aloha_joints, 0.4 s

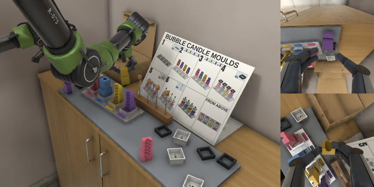R joints -14 23 74 35 -102 42, 613 -4 135, 36 23 -90, 83 -53 20, 24, tips 0 -21 145, 12 18 146, -12 24 147. L joints -16 -16 116 -41 -79 -80, 459 185 128, 41 -12 -91, 28 96 0, 46, tips 0 32 146, 12 -31 146, -12 -31 146. Torso joints 837. Base. Camera -136 -716 678, 65 54 -54, 65 -76 3
[-0.285, -0.278, 2.024, -0.719, -1.371, -1.395, 0.36, 0.000, 0.032, 0.146, 0.012, -0.031, 0.146, -0.012, -0.031, 0.146, -0.245, 0.393, 1.299, 0.617, -1.786, 0.739, 0.19, 0.000, -0.021, 0.145, 0.012, 0.018, 0.146, -0.012, 0.024, 0.147, 0.837, 0.000, 0.000, 0.000]

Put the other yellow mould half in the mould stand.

[-0.285, -0.276, 2.021, -0.719, -1.371, -1.395, 0.36, 0.000, 0.032, 0.146, 0.012, -0.031, 0.146, -0.012, -0.031, 0.146, -0.255, 0.014, 1.901, 0.770, -1.429, 1.294, 0.18, 0.000, -0.021, 0.144, 0.012, 0.020, 0.147, -0.012, 0.019, 0.146, 0.837, 0.000, 0.000, 0.000]
